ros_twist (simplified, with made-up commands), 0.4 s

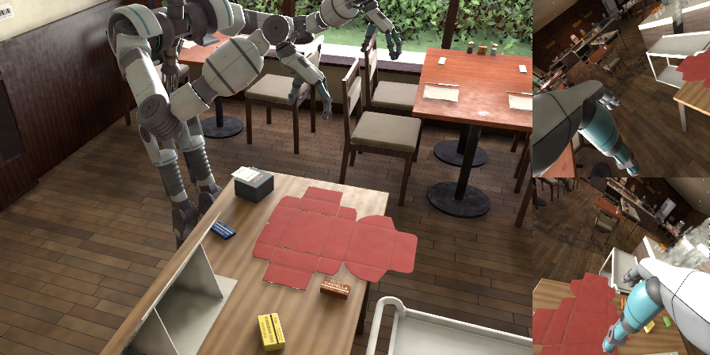R 770 -105 468, 0 0 -100, 100 0 0, 119, tips 21 -14 152, 30 130 154, 6 130 155. L 664 533 452, 0 0 -100, -100 0 0, 119, tips 21 13 152, 30 -130 154, 6 -130 154. Base. Camera 1577 -1255 1111, -55 64 -54, 76 65 -1

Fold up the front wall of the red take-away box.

right_twist: {linear: {x: 0.000, y: 0.000, z: 0.000}, angular: {x: 0.00, y: 0.00, z: 0.00}}
right_gripper: {position: 0.119}
right_thumb: {thumb_x: 0.000, thumb_y: 0.000, thumb_z: 0.000}
right_index: {index_x: 0.000, index_y: 0.000, index_z: 0.000}
right_middle: {middle_x: 0.000, middle_y: 0.000, middle_z: 0.000}
left_twist: {linear: {x: 0.000, y: 0.000, z: 0.000}, angular: {x: 0.00, y: 0.00, z: 0.00}}
left_gripper: {position: 0.119}
left_thumb: {thumb_x: 0.000, thumb_y: 0.000, thumb_z: 0.000}
left_index: {index_x: 0.000, index_y: 0.000, index_z: 0.000}
left_middle: {middle_x: 0.000, middle_y: 0.000, middle_z: 0.000}
cmd_vel: {linear: {x: 0.031, y: -0.133}, angular: {z: 0.228}}
